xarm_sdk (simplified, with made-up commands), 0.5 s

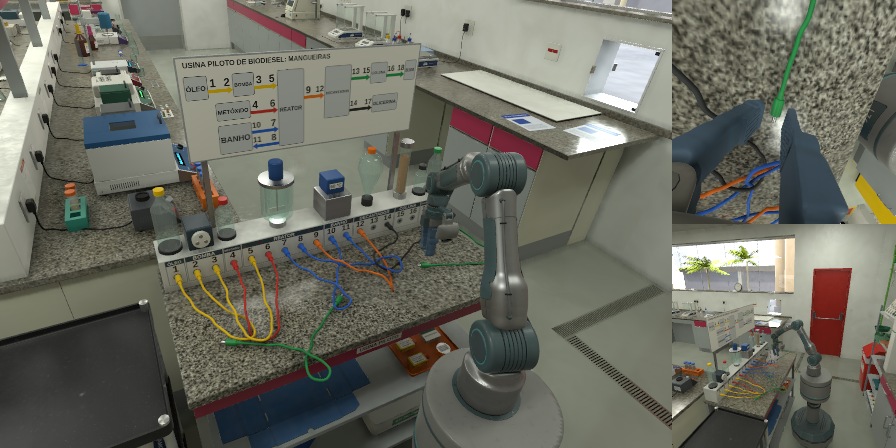R 526 -104 70, -17 8 -98, -97 16 18, 26. Base. Camera -477 642 962, 78 -30 -55, -34 -94 4
arm.set_servo_cartesian([526.0, -104.0, 69.8, 169.5, 3.0, -100.1])
arm.set_gripper_position(245)
base.move(0.0, 0.0, 0.0)

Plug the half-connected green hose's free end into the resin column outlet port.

arm.set_servo_cartesian([510.8, -106.3, 19.6, 169.6, 2.9, -100.1])
base.move(0.1, 0.0, 0.0)
